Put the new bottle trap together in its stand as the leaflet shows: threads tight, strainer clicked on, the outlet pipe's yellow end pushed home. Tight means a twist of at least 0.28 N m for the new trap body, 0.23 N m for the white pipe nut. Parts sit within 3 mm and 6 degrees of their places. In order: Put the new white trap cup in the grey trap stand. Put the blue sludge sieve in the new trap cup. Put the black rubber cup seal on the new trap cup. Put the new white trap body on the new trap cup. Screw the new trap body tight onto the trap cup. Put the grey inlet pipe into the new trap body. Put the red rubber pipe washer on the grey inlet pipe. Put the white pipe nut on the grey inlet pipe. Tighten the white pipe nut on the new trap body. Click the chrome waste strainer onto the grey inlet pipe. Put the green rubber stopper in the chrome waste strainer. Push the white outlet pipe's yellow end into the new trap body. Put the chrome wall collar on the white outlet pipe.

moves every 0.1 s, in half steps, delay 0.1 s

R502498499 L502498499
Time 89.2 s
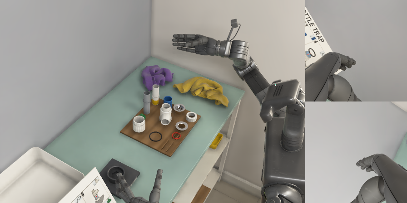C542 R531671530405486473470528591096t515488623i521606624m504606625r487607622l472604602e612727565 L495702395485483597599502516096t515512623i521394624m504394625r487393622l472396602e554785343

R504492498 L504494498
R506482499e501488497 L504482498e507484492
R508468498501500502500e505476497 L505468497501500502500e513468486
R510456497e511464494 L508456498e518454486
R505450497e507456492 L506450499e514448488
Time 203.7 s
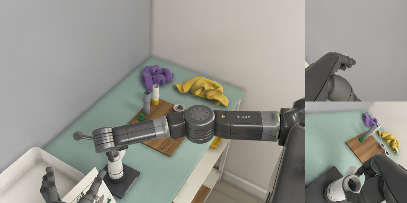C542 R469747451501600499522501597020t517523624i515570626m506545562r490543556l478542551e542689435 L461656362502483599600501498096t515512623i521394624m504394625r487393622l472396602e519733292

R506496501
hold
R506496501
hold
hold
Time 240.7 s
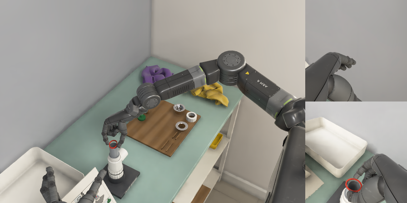C542 R469731451489591459403500526016t515525624i515568625m507543573r490540565l479539558e572672487 L461656362502483599600502498096t515512623i521394624m504394625r487393622l472396602e518733292

R502498501
hold
hold
R503500502496500502500
R502504504495500504500
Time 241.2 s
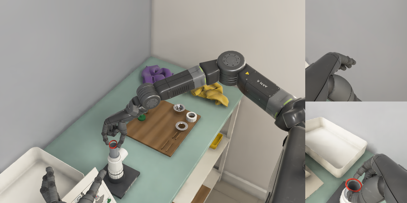C542 R469731451489590459403500526016t515525624i515568625m507543573r490540565l479539558e573672487 L461656362502483599600501498096t515512623i521394624m504394625r487393622l472396602e518733292

R502508504494500506500
R502508504
R503506502
hold
R503500499
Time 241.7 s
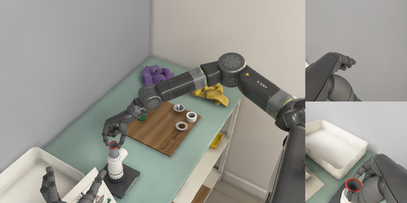C542 R469733451487589456403498526016t515525625i515568625m507543573r490540565l479539558e573674488 L461656362502483599600501498096t515512623i521394624m504394625r487393622l472396602e518733292

hold
hold
hold
hold
R503500502
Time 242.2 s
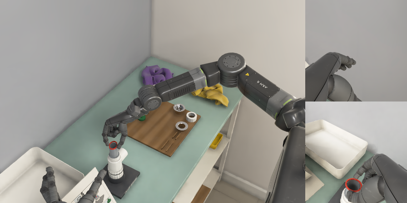C542 R469733451487589456403498526016t516525625i515568625m507543573r490540565l479539558e573674488 L461656362502483599600501498096t515512623i521394624m504394625r487393622l472396602e518733292

hold
hold
hold
hold
Rt500501500i500499500
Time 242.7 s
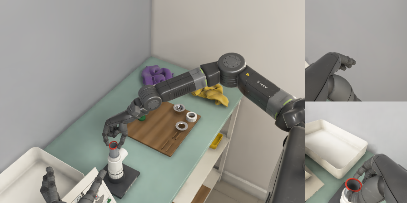C542 R469733451487589456403498526016t516525625i515568625m507543573r490540565l479539558e574674488 L461656362502483599600501498096t515512623i521394624m504394625r487393622l472396602e518733292

Rt500499500i500501500
Rt500498500i500502500
Rt500497500i500503500
Rt500497500i500503500
Rt500497500i500503500
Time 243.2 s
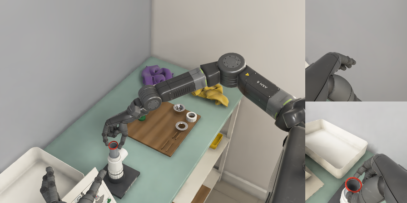C542 R469733451487589456403498526020t516522625i515571625m507544573r490540565l479539558e574675488 L461656362502483599600501498096t515512623i521394624m504394625r487393622l472396602e518733292

Ri500503500r500500501l500500501
Rm500500501
hold
hold
hold
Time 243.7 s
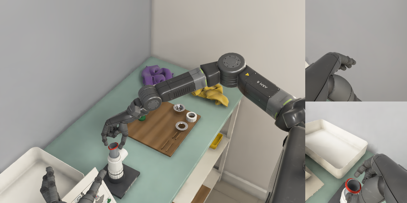C542 R469733451487589456403498526024t515520625i515574625m507543574r490540565l479539559e574674488 L461656362502483599600501498096t515512623i521394624m504394625r487393622l472396602e518733292

Rt500503500i500499500
R503496502m500500499
Rt500502500m499500500
Rt500502500i500499500
R503496499t499500500m500500501r500500501
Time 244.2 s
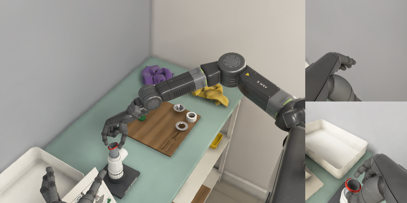C542 R469733451487589456403498526020t516523625i515573625m506543574r490540566l479539559e574674488 L461656362502483599600501498096t515512623i521394624m504394625r487393622l472396602e518733292

Rt500501500m501500500r499500500e501492498
R503494499t499500500i500499500
hold
R504500500m499500500
R503510502r501500500
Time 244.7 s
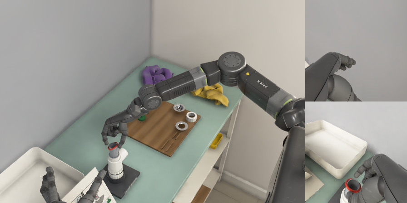C542 R469732451487589456403498526020t515523625i515572625m507543574r489540566l479539559e574673488 L461656362502483599600501498096t515512623i521394624m504394625r487393622l472396602e518733292

R503518502
R502522501
R502522501
R503526499
R504524500i499499500
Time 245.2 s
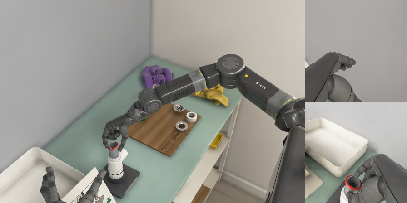C542 R469738451487589456403498526020t515523625i516572625m506543574r490540566l479539559e573677488 L461656362502483599600501498096t515512623i521394624m504394625r487393622l472396602e518733292

R503522502
R503518502
R503514499
hold
R502500501
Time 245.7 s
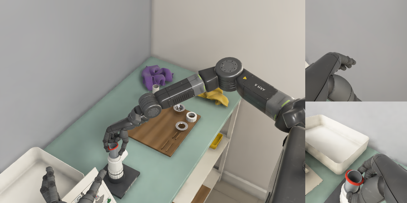C542 R469743451487589456403498526020t515523625i515571625m506543574r490540566l479539559e573679488 L461656362502483599600501498096t515512623i521394624m504394625r487393622l472396602e518733292

R502498501
hold
hold
Rt500495500i500505500
Rt500491500i500509500
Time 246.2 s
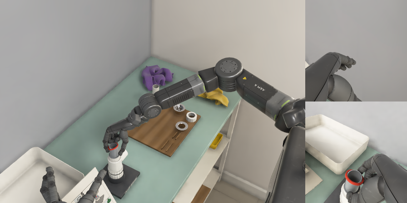C542 R469743452487589456403498526021t515522625i515572625m506543574r490540566l479539559e572679488 L461656362502483599600501498096t515512623i521394624m504394625r487393622l472396602e518733292

hold
hold
hold
hold
hold
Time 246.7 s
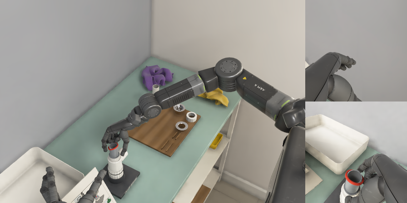C542 R469743452487589456403498526033t515514625i515580625m506543574r490540566l479539559e572679488 L461656362502483599600501498096t515512623i521394624m504394625r487393622l472396602e518733292

R503492499
R503484499
R503470499
R503460502e503478502
R503454502e503474502
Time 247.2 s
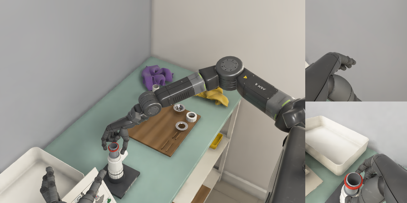C542 R469738452486589456403498526033t515514625i515580625m506543574r490540566l479539559e573677488 L461656362502483599600501498096t515512623i521394624m504394625r487393622l472396602e518733292

R503456499e504476500
R503468499
R503478499
R503488499
hold
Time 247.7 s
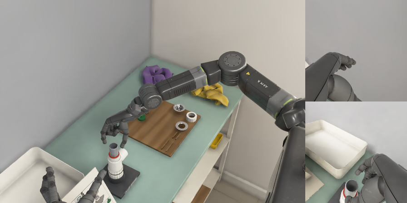C542 R469731452487589456403498526033t515514625i515580625m506543574r490540566l479539559e574673488 L461656362502483599600501498096t515512623i521394624m504394625r487393622l472396602e518733292

hold
hold
hold
Rt500507500i500495500
hold
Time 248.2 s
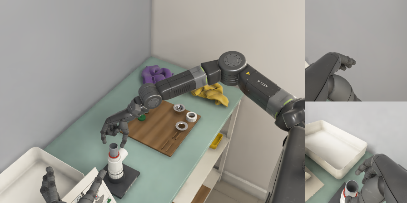C542 R469731451487589456403498526031t515515625i515579625m506543574r490540566l479539559e574673488 L461656362502483599600501498096t515512623i521394624m504394625r487393622l472396602e518733292

Ri500495500
Rt500504500i500495500
Rt500501500i500498500
Rt500501500i500499500m500500499r500500499l500500499
Rt500501500i500499500m500500501r499500500l500499500
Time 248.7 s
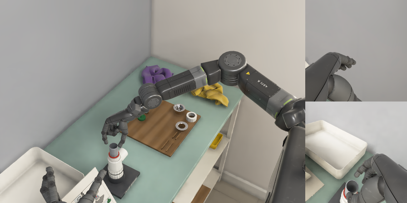C542 R469731451487589456403498526022t515522625i515574625m506543573r490540566l479539559e574673488 L461656362502483599600501498096t515512623i521394624m504394625r487393622l472396602e518733292

Rt500502500i500498500m501500500l500500499
Rt500501500m500500501r500500501l500500501
Ri500498500
R502498501
hold
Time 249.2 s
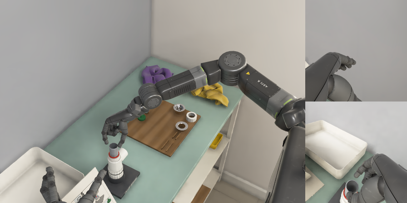C542 R469731451487589456403498526019t515523625i515572625m506543574r490540566l478539560e574673488 L461656362502483599600501498096t515512623i521394624m504394625r487393622l472396602e518733292

R503500499
hold
R503500499
hold
R502500501499502502500
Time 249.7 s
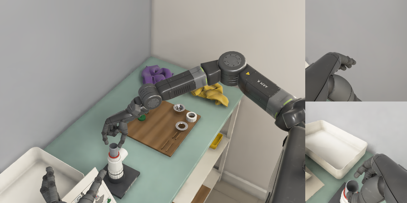C542 R469732451487589456403498526019t515523625i515572625m506543574r490540566l478539560e574673488 L461656362502483599600501498096t515512623i521394624m504394625r487393622l472396602e518733292

R502502501
R504506500
R504510500
R503516499
R502522501
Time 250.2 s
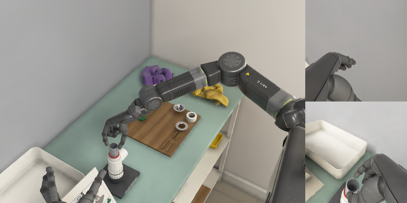C542 R469735451486589456404498527019t515523625i515572625m506543574r490540566l478539560e574674488 L461656362502483599600501498096t515512623i521394624m504394625r487393622l472396602e518733292

R502526501
R502526501
R503524499
R503522502500500500500
R503518502
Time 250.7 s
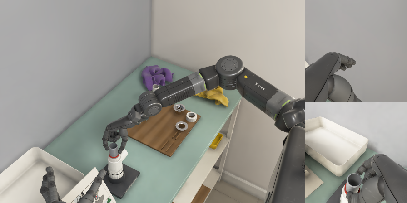C542 R469741451486589456404498526019t515523625i515572625m506543574r490540566l478539560e573678488 L461656362502483599600501498096t515512623i521394624m504394625r487393622l472396602e518733292

R502512501
R503506499
hold
hold
hold
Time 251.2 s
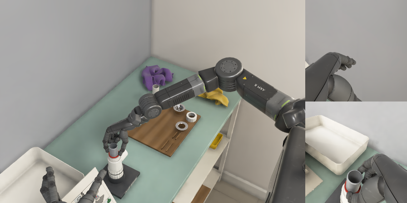C542 R469743451486589456404498526020t515523625i515572625m506543574r490540566l478539560e573679488 L461656362502483599600502498096t515512623i521394624m504394625r487393622l472396602e518733292

Rt500494499i500505500
Rt500488499i500509500
R502498501t500488499
Rt500495500
Rt500500501
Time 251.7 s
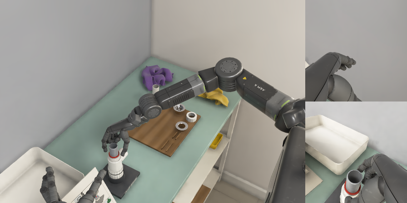C542 R469743451486589456404498526035t515511624i515580625m506543574r490540566l478539560e573679488 L461656362502483599600501498096t515512623i521394624m504394625r487393622l472396602e518733292

hold
hold
R502490504t500495500i500506500
R505480508
R508464517e514480508
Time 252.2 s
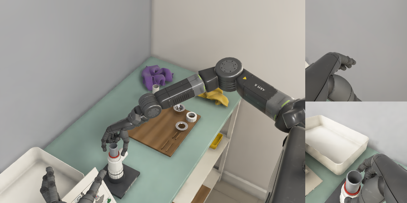C542 R469741452486589456404498526040t515509625i515585626m506543574r490540566l478539560e573679488 L461656362502483599600501498096t515512623i521394624m504394625r487393622l472396602e518733292

R513454524e516478512
R522452537503498499500e525480517
R535464547504494498500e538494526
R549480558505492499500e551502531
R563506566508488498500e555510533
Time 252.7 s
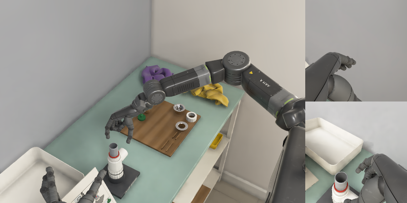C542 R476733462488590458403498523042t515508625i515586625m506543574r490540566l478539560e581675493 L461656362502483599600502498096t515512623i521394624m504394625r487393622l472396602e518733292

R571522571511486497500e560512532
R575530573511486497500
R578534576514486497500
R578536576514486497500
R578534576513486498500
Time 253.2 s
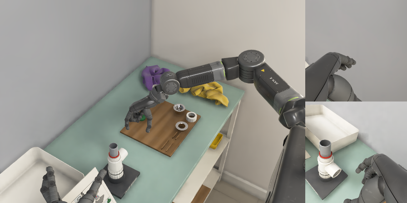C542 R496741483495595468401498510042t515508625i515586625m506543574r490540566l478539560e598679501 L461656362502483599600502498096t515512623i521394624m504394625r487393622l472396602e519733292

R580534577513486498500
R581534575513484498500e564516513
R579534574513484498500e559512510
R577536573513486498500e554514507
R578536576514486499500e553516504
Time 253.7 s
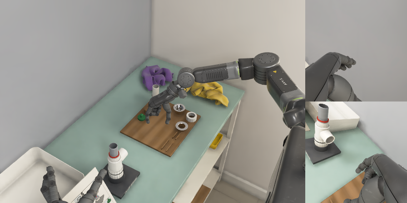C542 R516751502499598478400499498042t515508625i515586625m506543574r490540566l478539560e613684504 L461656362502483599600501498096t515512623i521394624m504394625r487393622l472396602e518733292

R578532576513484501500e550512502
R581536575514484499500
R579534574513486501500
R579534574513486501500
R577534573513486501500
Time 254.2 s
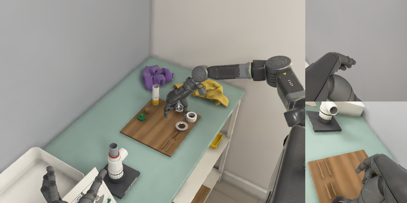C542 R534759520501599489401499486042t515508625i515586625m506543574r490540566l478539560e625688504 L461656362502483599600502498096t515512623i521394624m504394625r487393622l472396602e518733292

R575534569515486502500
R570530566513486501500
R562526556511488502500
R543518540509492501500
R528510524
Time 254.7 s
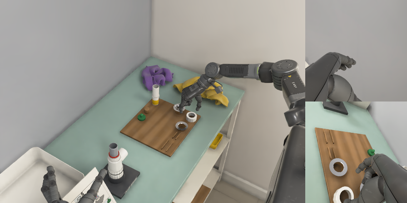C542 R550767536500600499403500476042t515508625i515586625m506543574r490540566l478539560e631691503 L461656362502483599600502498096t515512623i521394624m504394625r487393622l472396602e518733292

R511502509503498499500
hold
R500498500
hold
hold
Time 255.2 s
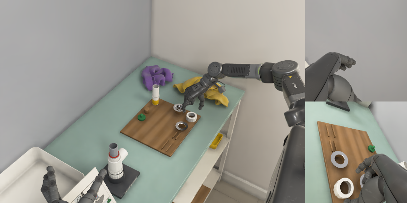C542 R552767538500600500403500475042t515508625i515586625m506543574r490540566l478539560e631691503 L461656362502483599600502498096t515512623i521394624m504394625r487393622l472396602e518733292

Rt500499500i500501500m500500501
Rt500495501i502506501m500501512
Rt500488500i505513500m499515534
Rt500484499i506515499m499537546
Rt500486498i506511499m501557535
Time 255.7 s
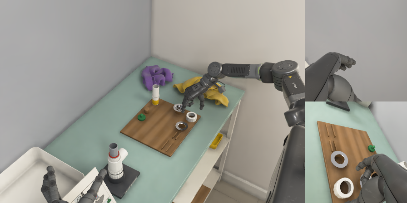C542 R552768538500600500403500475068t515495625i520599626m505558611r490540566l478539560e631691503 L461656362502483599600502498096t515512623i521394624m504394625r487393622l472396602e518733292

Ri504507499m502546515
Rm501527501
hold
hold
R499498497t500509501i500492501m500495500
